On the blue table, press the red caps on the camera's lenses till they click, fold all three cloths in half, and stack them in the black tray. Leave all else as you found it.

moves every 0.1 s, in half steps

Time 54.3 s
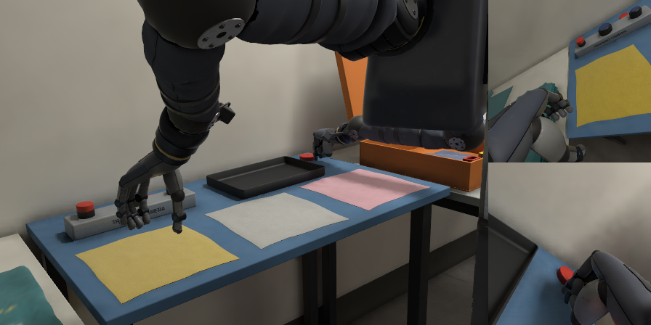C516 R555609639475588540454453575000t521543580i518546624m506544574r490540566l478538560e633572543 L465578437500600500585500447057t515490624i521417626m504417625r487417622l472415609e496495351

R500496500
R500480500i500502501
R500464500500502500500
R498456504496506498500
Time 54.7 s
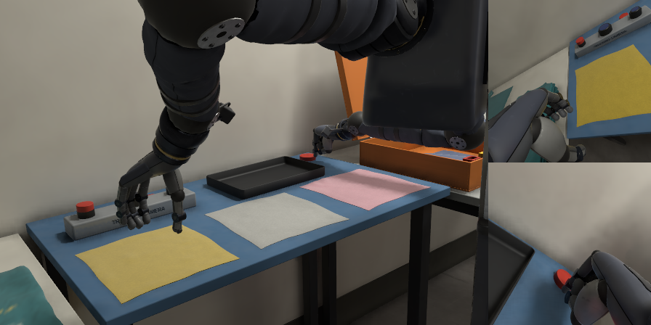C516 R555605639475588540454453576000t521544580i518547624m506544574r490540566l478538560e634572543 L465578437500600500585500447057t515490624i521417626m504417625r487417622l472415609e496495351

R495456508491512496500e493494519
R493470511486518497500e472502520
R491486515481524496500
R489494516478528495500
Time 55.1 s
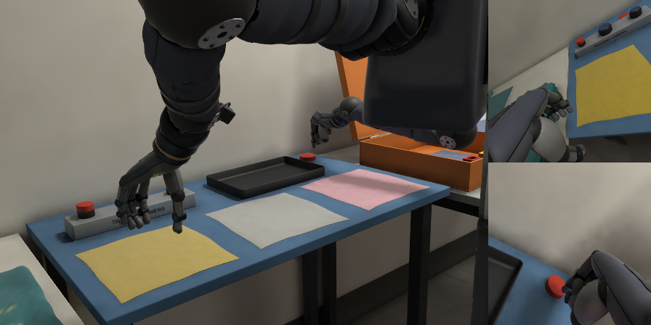C516 R554599641483593533464463586000t521544580i518547624m506544574r490540566l478538560e628572547 L465578437500600500585500448057t515490624i521417626m504417625r487417622l472415609e496495351

R488494519478528495500
R489494516478528495500
R490494518478528495500
R490494518477528493500
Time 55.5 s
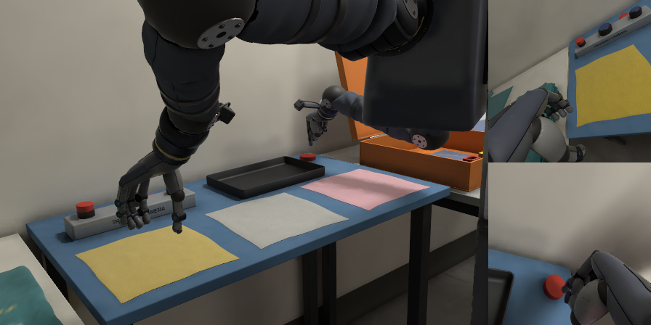C516 R552598644492598520483479596000t521544580i518547624m506544574r490540566l478538560e614573553 L465578437500600500585500447057t515490624i521417626m504417625r487417622l472415609e496495351

R490494518479528492500
R491494515482524495500
R491496513483522496500
R495498510486516497500
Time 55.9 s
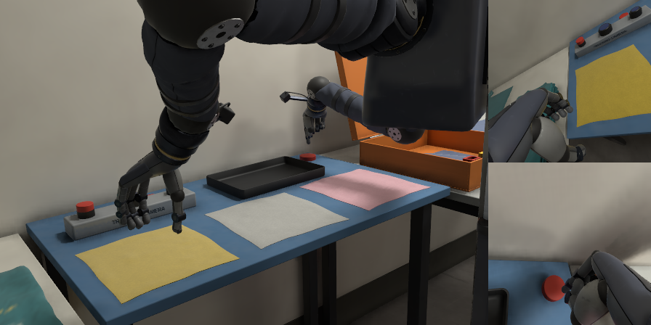C516 R550597647499600506502494600000t521544580i518547624m506544574r490540566l478538560e601569559 L465578437500600500585500447057t515490624i521417626m504417625r487417622l472415609e496495351

R497498507492510498500
R499498503496506498500
hold
hold
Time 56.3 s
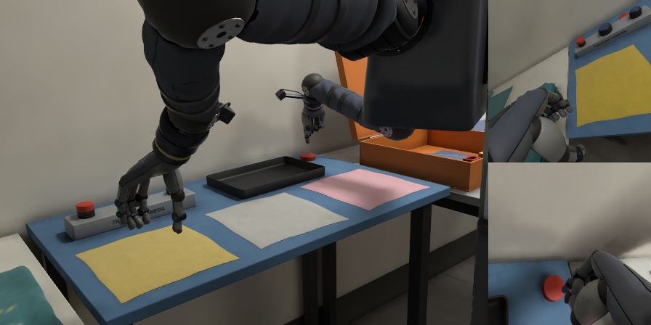C516 R550596648500600501507499600000t521544580i518547624m506544574r490540566l478538560e598568561 L465578437500600500585500447057t515490624i521417626m504417625r487417622l472415609e496495351

hold
Rt500501502i499504501m500500501
Rt499498518i498517504m500501510r500499505l500500501
Rt497481538i499537504m498513533r499502526l501497514
Rt495458540i503550500m498543547r498529550l499511538
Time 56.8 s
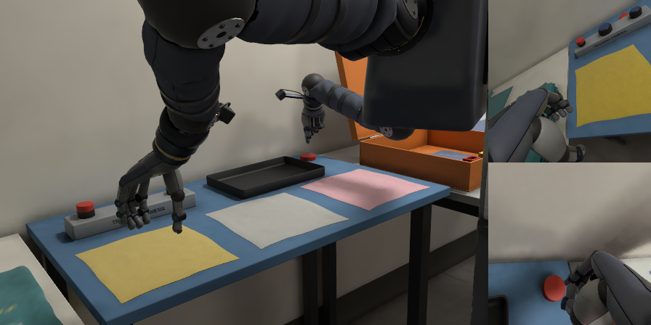C516 R550596648500600502507498600009t519536609i516571629m505549598r490539584l479536569e598568561 L465578437500600500585500447057t515490624i521417626m504417625r487417622l472415609e496495351

Rt496448524i503537498m498557538r497557548l494543546
Rt497461506i504521497m500549517r499557528l493565527
Rt499482499i503513497m500520502r500540505l496554504
Rt500494498m500509499r500515498l500523496
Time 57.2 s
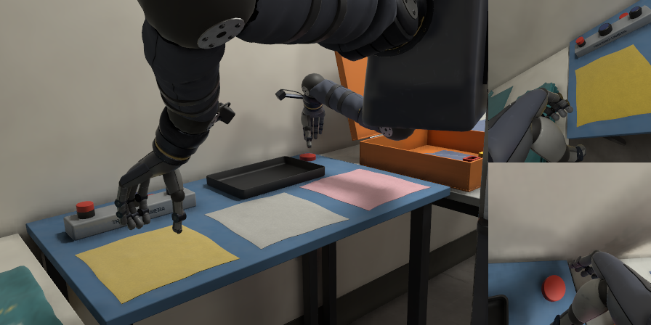C516 R550596648500600502507498600096t515489623i521602625m504602626r488601623l472599605e598568561 L465578437500600500585500447057t515490624i521417626m504417625r487417622l472415609e496495351

Rr500509498l501507497
R499506506t500509501i500493500m500493500r500493499l500494503
R497520514t500511501i500489500m500488500r500488500l500492504
R495530518t500508501i500489500m500488500r500488500l500495502
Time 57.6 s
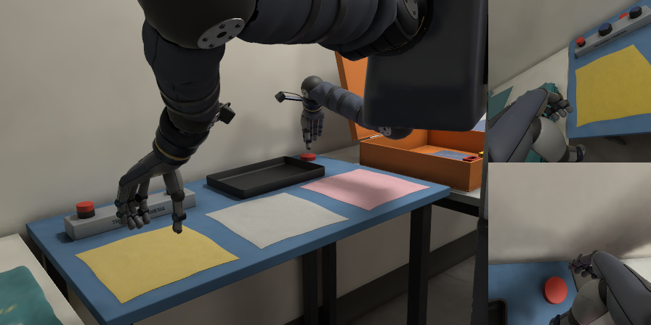C516 R549599650500600502507498600082t515498624i521594625m504595625r488595622l472595607e597567562 L465578437500600500585500447057t515490624i521417626m504417625r487417622l472415609e496495351

R495534515t500505500i500496500m500495500l500497501
R496534509t500505501i500498501m500499500
R498534504t500518501i500492501m500497500
R498532501t500505500i500498500m500499500
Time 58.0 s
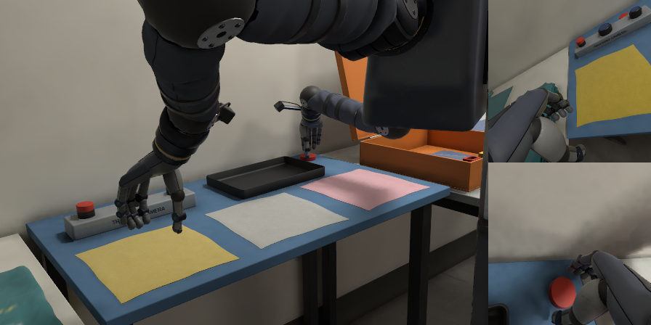C516 R549607652500600501507499600065t515509625i521587626m504591625r488592622l472593607e595567562 L465578437500600500585500447057t515490624i521417626m504417625r487417622l472415609e496495351

R500528500t500513500i500494500m500496500
R502520499t500492499i500504499m500500499
Rm500501500
Rm500501500
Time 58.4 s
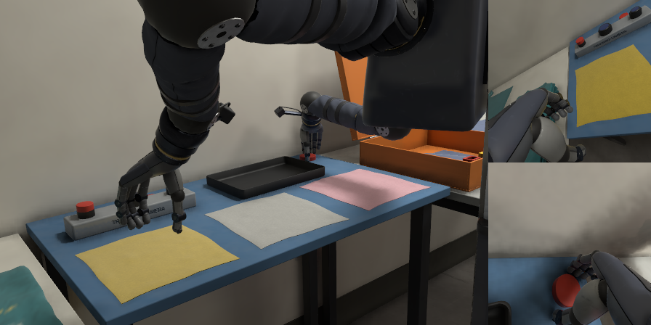C516 R549610652500600501507499600070t515505625i521590625m504591625r488592622l472593607e595567561 L465578437500600500585500447057t515490624i521417626m504417625r487417622l472415609e496495351

Rt500495500
hold
Rt500509500i500491500m500492500r500492500l500487502
Rt500511500i500488500m500488500r500488500l500483502
Ri500488500m500488500r500488500l500485501
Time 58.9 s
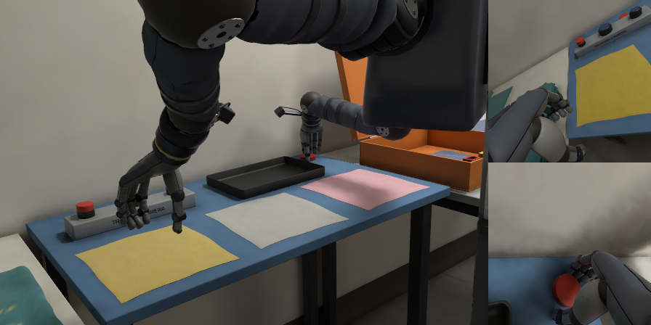C516 R549610651500600502507498600056t515510625i521581625m504582625r488583622l472579609e595567561 L465578437500600500585500447057t515490624i521417626m504417625r487417622l472415609e496495351

Rt500510500i500489500m500488500r500488500l500496500
Rt500510500i500495500m500495500r500495500l500498500
Rt500499500i499500500m500500499r500494500l500498500
Rt501512498i500495499m500498499
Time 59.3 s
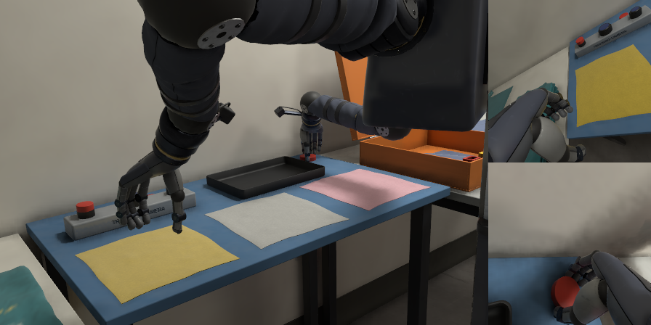C516 R549610651500600501507498600051t515511625i521577626m504578625r488574622l472575609e595567561 L465578437500600500585500447057t515490624i521417626m504417625r487417622l472415609e496495351

Rt501525495i500487497m500493498
Rt502534492i500482496m500490498
hold
Rt502533491i499479495m501486497r500497500l500496500
hold
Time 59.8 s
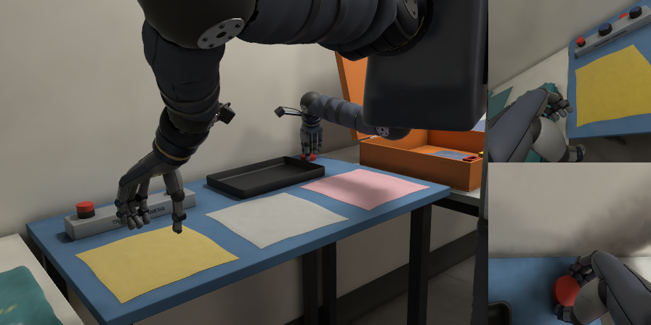C516 R549610651500600502507498600047t515515624i522577625m503578625r488571622l472574609e595567561 L465578437500600500585500447057t515490624i521417626m504417625r487417622l472415609e496495351

hold
hold
Ri499479495r500495499
R499490498
R501472494
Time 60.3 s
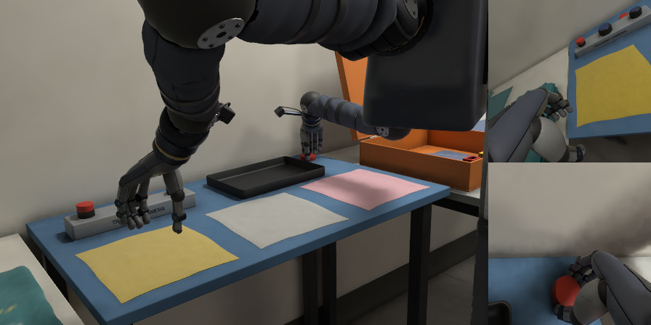C516 R549610651500600502507498600047t515515624i522576625m504577625r488569622l472571609e595567561 L465578437500600500585500447057t515490624i521417626m504417625r487417622l472415609e496495351

R504450491
R505434485
R502432480500498500500
R493438474500494500500
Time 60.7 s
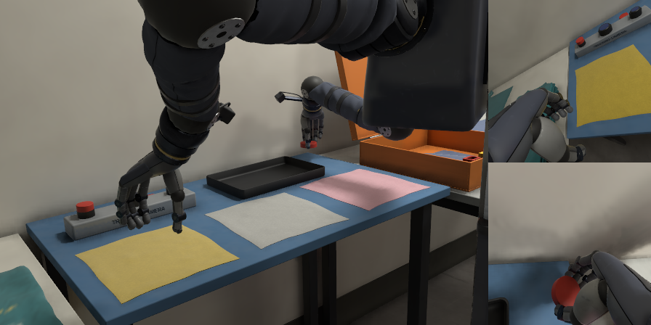C516 R549597648500600502506498600047t515514624i522576625m504577625r487568622l472571609e597568561 L465578437500600500585500447057t515490624i521417626m504417625r487417622l472415609e496495351

R479448466500488500500
R463458452500480500500e503502498
R448470440497474499500
R436480432497468499500
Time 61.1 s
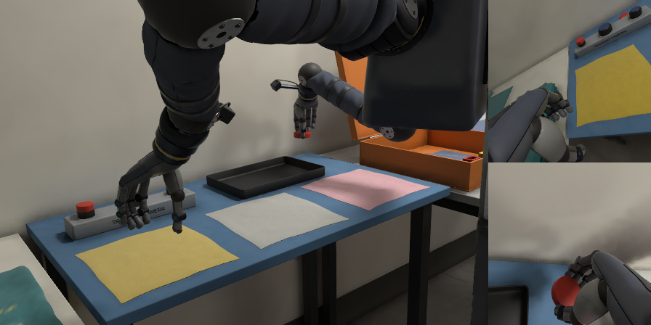C516 R542587638500600502492498600047t515514624i522576625m504577625r487568622l472571609e598569560 L465578437500600500585500447057t515490624i521417626m504417625r487417622l472415609e496495351

R427486425500464500500
R426486424500464500500
R427486425498464501500
R427486425498464501500
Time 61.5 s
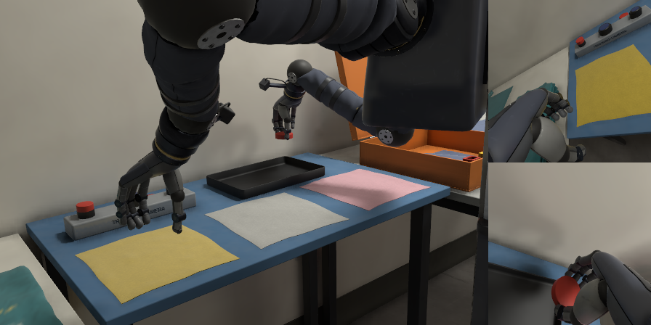C516 R526584621500600502465498594047t515514624i522576625m504577625r487568622l472571609e594571556 L465578437500600500585500447057t515490624i521417626m504417625r487417622l472415609e496495351

R430488430500466500500
R437488438500470500500
R449490449498476501500
R465494463498482501500
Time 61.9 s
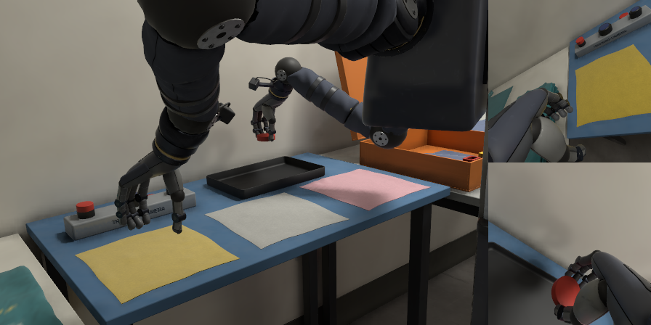C516 R512581607500600502445498583047t515514624i522576625m504577625r487568622l472571609e589571554 L465578437500600500585500447057t515490624i521417626m504417625r487417622l472415609e496495351

R480496479498490501500
R493498493
hold
R500500500501500502500
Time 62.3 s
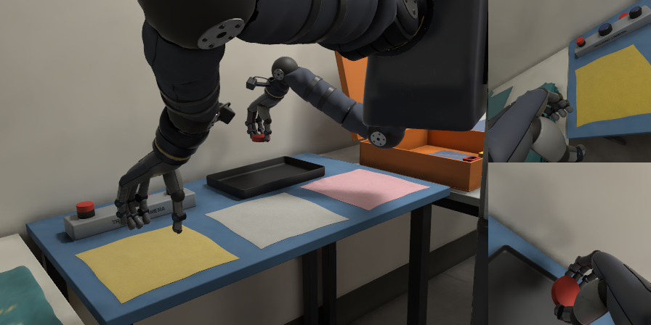C516 R509581604499600501441499581047t515514624i522576625m504577625r487568622l472571609e588571554 L465578437500600500585500447057t515490624i521417626m504417625r487417622l472415609e496495351

hold
hold
B500500504
R501500502 B500500516
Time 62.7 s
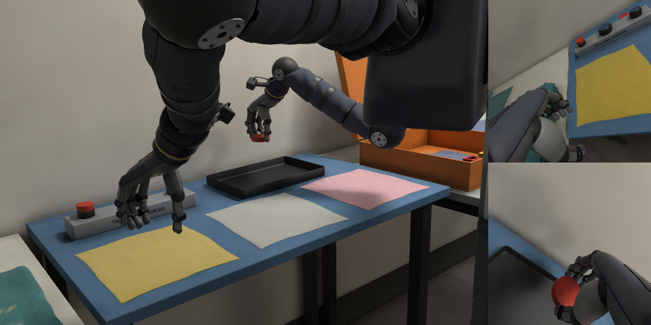C516 R509581604498600502441498580047t515514624i522576625m504577625r487568622l472571609e588571553 L465578436500600500585500448057t515490624i521417626m504417625r487417622l472415609e497495350

B500500533
R498498497 B500500549
L500500496 B500500559
R498498496 B500500564
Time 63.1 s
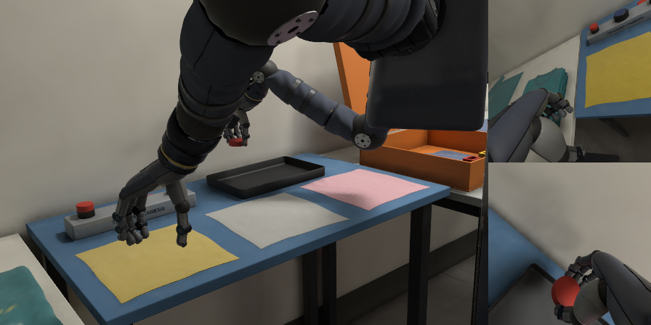C516 R489581592498600501430498572047t515514624i522576625m504577625r487568622l472571609e575571552 L469578419500600500592500460057t515490624i521417626m504417625r487417622l472415609e512495339

R499500498500498500500 L501500497 B500500564
R500500500 B500500559
L501500502 B500500549
R501500502 B500500535
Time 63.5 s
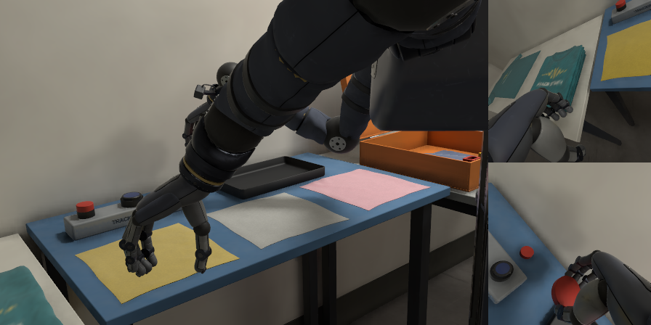C516 R466581571498600501418498557047t515514624i522576625m504577625r487568622l472571609e558571548 L477578398500600501597500477057t515490624i521417626m504417625r487417622l472415609e534494327

R501500504 L500500502 B500500518
hold
R503502505500502500500 L499498504
hold
